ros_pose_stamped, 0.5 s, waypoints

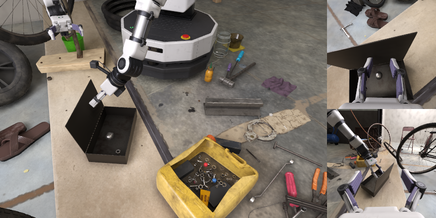R 552 -226 354, 63 78 -7, 78 -62 7, 96. L 671 -55 172, 20 -64 -74, -98 -11 -18, 45. Camera 1151 399 713, -68 -25 -69, -36 93 2
right_pose: {position: {x: 0.5517, y: -0.2264, z: 0.3537}, orientation: {x: -0.648, y: -0.340, z: -0.625, w: 0.271}}
right_gripper: {position: 0.0960}
left_pose: {position: {x: 0.6710, y: -0.0546, z: 0.1719}, orientation: {x: 0.674, y: -0.646, z: 0.315, w: 0.171}}
left_gripper: {position: 0.0455}

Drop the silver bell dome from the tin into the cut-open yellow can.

left_pose: {position: {x: 0.6792, y: -0.0308, z: 0.1389}, orientation: {x: 0.465, y: -0.844, z: 0.263, w: 0.043}}
